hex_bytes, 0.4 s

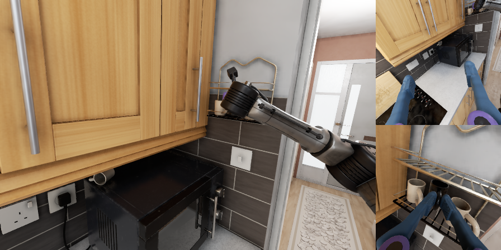R 176 28 616, 25 6 97, 97 -2 -25, 10. L -199 118 -243, -12 19 97, 99 0 12, 100. Camera 332, 1 20 98, 100 -5 0

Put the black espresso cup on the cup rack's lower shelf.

7227F783B7FB81180BFF2800800800800800800000
